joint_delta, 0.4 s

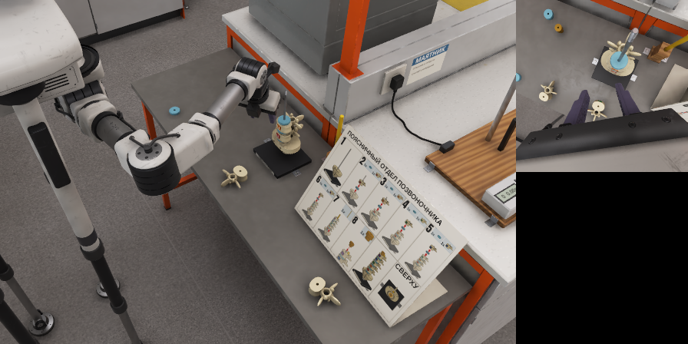R joints 90 98 -87 121 -80 67 -4, 671 -152 207, 31 21 -93, 58 -82 1, 48. Torso joints 624. Base. Camera 80 -1032 1171, 36 55 -75, 84 -54 1

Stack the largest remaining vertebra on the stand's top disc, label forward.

R476464484459557595142517 B500500500
